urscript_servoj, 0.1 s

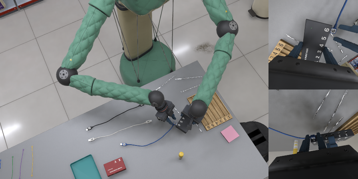R joints 40 62 -53 112 -126 60 -155, 771 -365 80, 49 19 -85, -36 93 0, 25. L joints 70 -5 -79 59 -105 91 -8, 816 -284 78, -15 -5 -99, -93 -33 16, 70. Torso joints 836. Camera 1145 -764 1692, -37 19 -91, 57 82 -6
servoj([0.7017, 1.0895, -0.9333, 1.9497, -2.2071, 1.0388, -2.7064]) # right
rq_move(198) # right
servoj([1.2198, -0.0879, -1.3842, 1.0351, -1.8289, 1.5918, -0.1350]) # left
rq_move(94) # left
set_torso([0.836])

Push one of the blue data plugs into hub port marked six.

servoj([0.7057, 1.1252, -0.9213, 1.9851, -2.1814, 1.0474, -2.7033]) # right
servoj([1.2202, -0.0875, -1.3836, 1.0363, -1.8281, 1.5927, -0.1346]) # left
rq_move(117) # left
